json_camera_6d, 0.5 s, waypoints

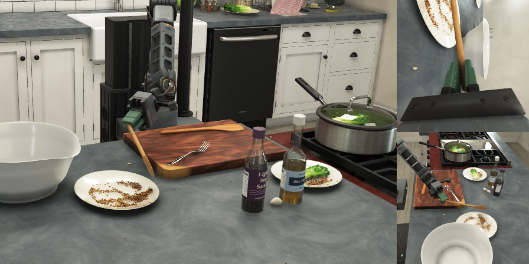R -200 -24 1811, -46 57 -68, -16 -80 -57, 11. Camera 1638, 5 -94 -33
{"arm": {"position": [-0.200, -0.024, 1.811], "rotation": [0.875, 0.156, -0.458, -0.157, -0.804, -0.573], "gripper": 0.011}}

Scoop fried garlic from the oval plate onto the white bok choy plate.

{"arm": {"position": [-0.305, 0.004, 1.764], "rotation": [0.845, 0.169, -0.508, -0.186, -0.797, -0.575], "gripper": 0.000}}
